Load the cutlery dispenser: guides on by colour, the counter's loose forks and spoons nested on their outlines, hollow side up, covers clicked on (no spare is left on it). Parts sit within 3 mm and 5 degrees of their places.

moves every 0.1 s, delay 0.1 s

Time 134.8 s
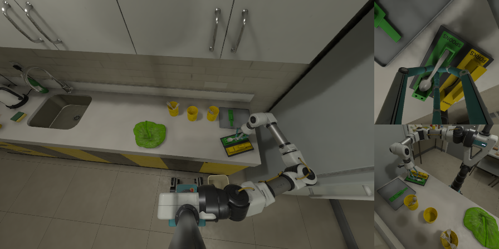C561 R604745349488599496526499404005t500488700i504505700m493505699e639671267

Rt500505499i497496499m503498499
Rt500501500i499499500m500499500
Rt500499500i501500500m499500500
Rt500498500i501501500m498501500
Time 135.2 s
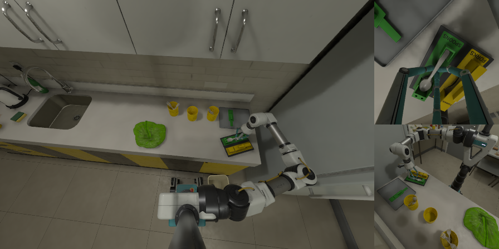C561 R604745349488599496526499404006t500487700i505505700m493505699e639671267

Ri502501500m498501500
Rt500498499i503501500m497501500
Rt500494499i509504500m493503500
Rt500493500i512505500m491504501
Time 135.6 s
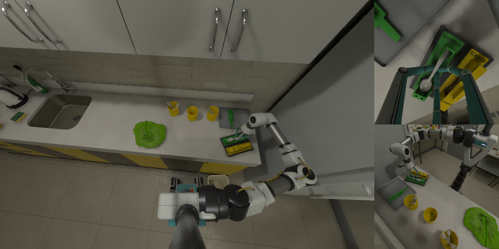C561 R604745349488599496526499404011t500485700i507507700m491506699e639671267

hold
Rt500499500i505501500
hold
hold
